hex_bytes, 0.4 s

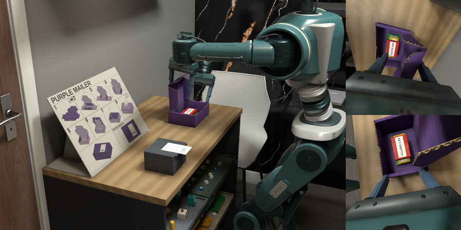R 113 643 1806, -23 85 -48, -92 -2 40, 81. L 30 547 1706, -10 99 12, -91 -14 40, 78. Base. Camera 1489, 0 37 93, 100 1 0

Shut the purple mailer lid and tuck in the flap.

8008008008008008004237CD51D86C8A27F57ED4AC800800800
